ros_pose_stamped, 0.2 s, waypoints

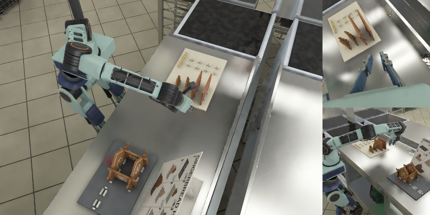R 633 -83 150, 15 52 -84, 96 -28 -1, 28. Base. Camera 804 -742 1092, -24 52 -82, 91 42 0
pose: {position: {x: 0.6328, y: -0.0830, z: 0.1496}, orientation: {x: -0.767, y: -0.576, z: -0.223, w: 0.172}}
gripper: {position: 0.0276}
base: {forward: 0.0000, left: 0.0000, turn_left: 0.000}

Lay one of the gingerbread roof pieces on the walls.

pose: {position: {x: 0.6485, y: -0.0425, z: 0.1426}, orientation: {x: -0.730, y: -0.622, z: -0.216, w: 0.183}}
base: {forward: -0.0002, left: -0.0002, turn_left: 0.000}
